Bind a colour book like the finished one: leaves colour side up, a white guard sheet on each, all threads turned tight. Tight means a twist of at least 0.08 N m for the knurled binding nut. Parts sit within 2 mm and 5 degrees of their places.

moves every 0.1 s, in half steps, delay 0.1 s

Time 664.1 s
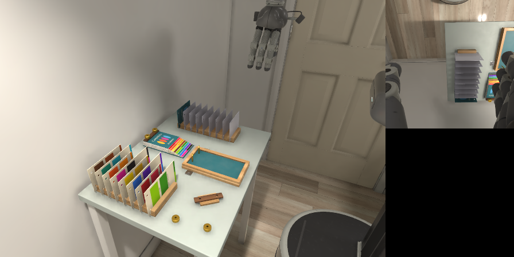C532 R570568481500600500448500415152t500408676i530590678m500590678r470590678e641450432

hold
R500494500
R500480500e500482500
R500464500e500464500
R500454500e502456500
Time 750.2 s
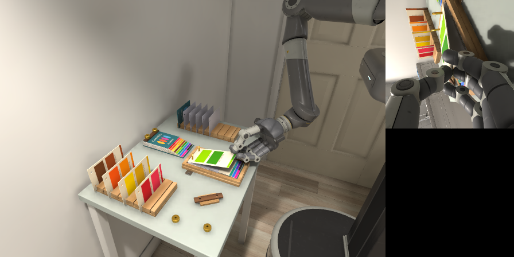C532 R540634425413538470540592499001t500491675i530499673m500515679r470500673e600526502

Ri500511503m500502499r500509503
Rt500495502i500510504r500509504
R504500498t500497501i500508503r500507503e508506505
R513500493r500505502
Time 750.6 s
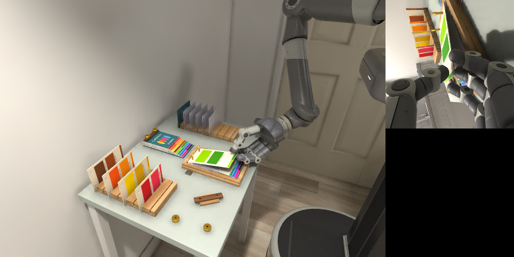C532 R540634425413538470540592499008t500486675i530510677m500517678r470510677e601527503

R523500488i500503501
R531500485t500499500
R531494487
R525486492m500499500
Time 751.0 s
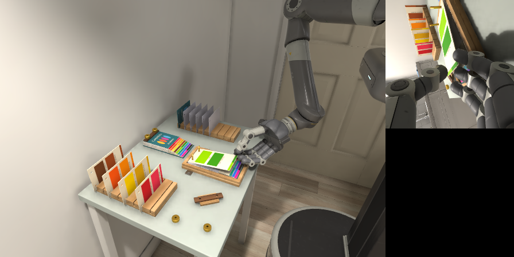C532 R544634423413538470540592500010t500484676i530513678m500517678r470513678e602529503

R516480503504496502500m500497500r500501500
R506480520511488507500
R499482538521480512500
R495486555529474515500
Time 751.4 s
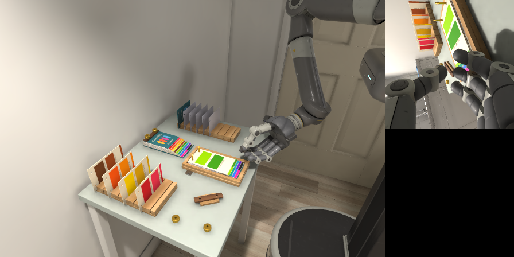C532 R548630425413537467537593507008t500484676i530513678m500515678r470514678e605522505

R493488561536472517500
R492486563538470517500
R492484565537470515500e512438495
R492484565537472515500
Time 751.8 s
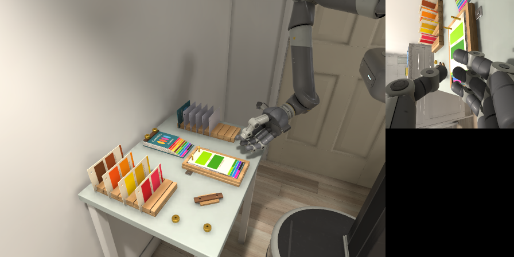C532 R547627436416537459523591535007t500484676i530514678m500515678r470514678e606512504

R492482565539474515500
R492480563539472513500
R489478561539472513500
R490478563539474513500
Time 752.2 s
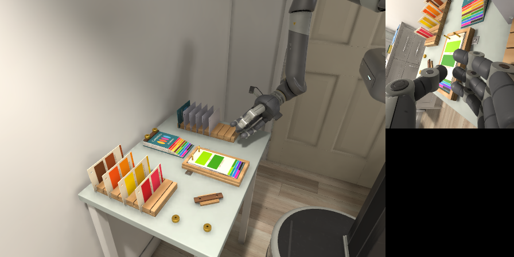C532 R545623452423542453500575567007t500484676i530514678m500514678r470514678e608495501

R490478563537474513500
R487478561537472513500
R485478560539472513500
R485478560539472513500
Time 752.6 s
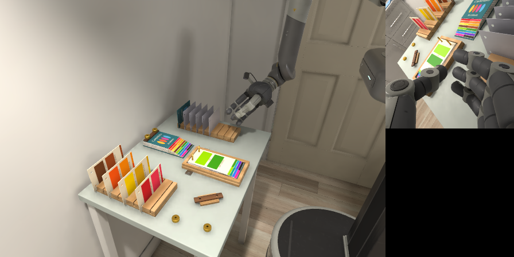C532 R543618466428549451478551583007t500484676i530514678m500514678r470514678e608485497

R485478558537470513500
R483480558537470513500
R481482556537470513500
R481486554537468513500
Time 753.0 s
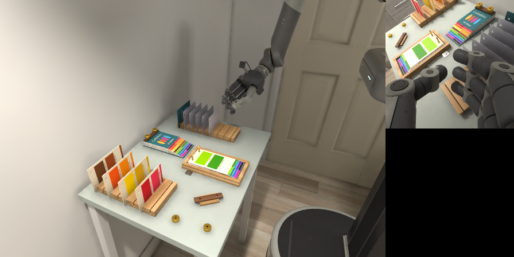C532 R540614478434556450457526586007t500484676i530514678m500514678r470514678e609481495

R479492552535468511500
R474498550533466511500
R474508544531466511500
R477520536527470510500
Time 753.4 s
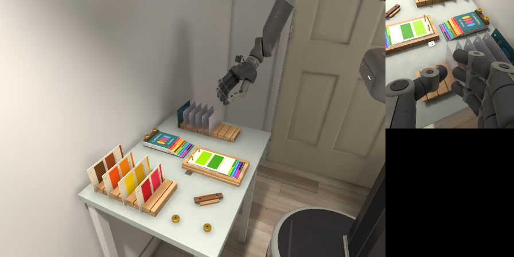C532 R534612491442564450432495573007t500484676i530514678m500514678r470514678e606481493

R482530526521478506500
R487534513512486503500
R494528505506494501500
R498512502
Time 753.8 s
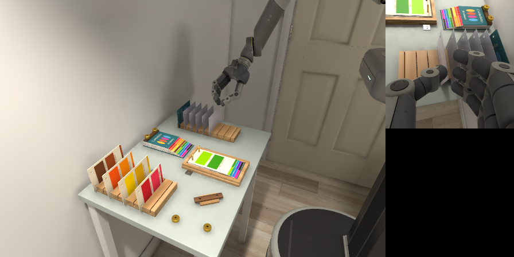C532 R531619495447569450422484560007t500484676i530514678m500514678r470514678e603487494

hold
hold
R500500500
R500506500
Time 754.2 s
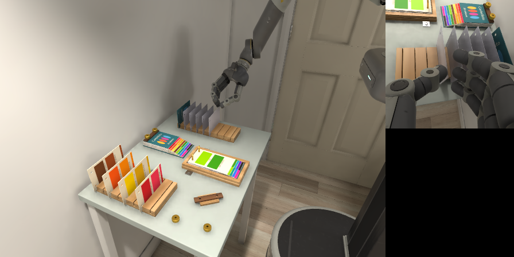C532 R531620495447569451422483561007t500484676i530514678m500514678r470514678e603487495

R500514500
R502518500
R502518500
R504516498
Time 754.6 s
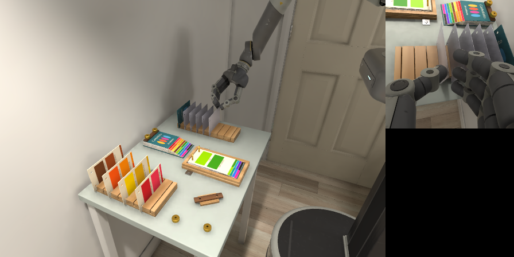C532 R531623496447569451422483561007t500484676i530514678m500514678r470514678e603490496

R508514495
R508510497
hold
hold
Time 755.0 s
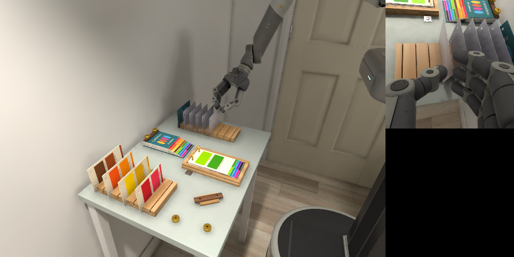C532 R532626495446569451422483561007t500484676i530514678m500514678r470514678e603491497

hold
Rt500504500i500495500m500496500r500496500
hold
Rt500504500i500495500m500495500r500496500
Rt500504500i500496500m500495500r500495500
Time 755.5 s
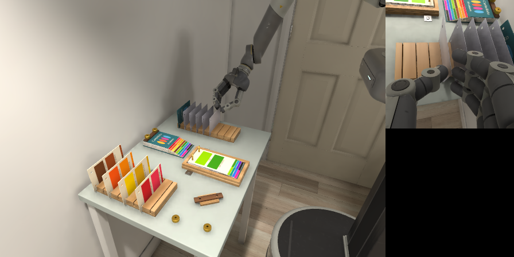C532 R532626495446569451422483561001t500487676i530510678m500511678r470511678e603491497

Rt500501500i500499500m500499500r500500501
Rt500508496i500496498m500497498r500497498
R500496498t500515492i500493496m500493496r500494496
R500492498t500520489i500490495m500489495r500491495
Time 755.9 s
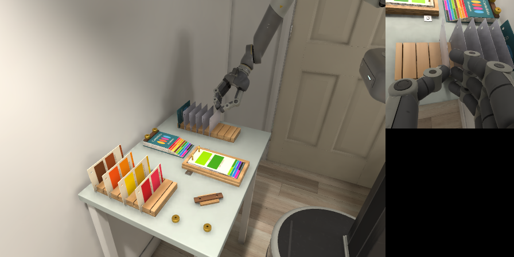C532 R532626495446569451422483561000t500489676i530507678m500510678r470509678e603491497

R500482500t500517492i500493497m500488495
R500470500t500513494m500485494
R500458500m500483494r500498500
R500448500i500499500m500482493r500498500
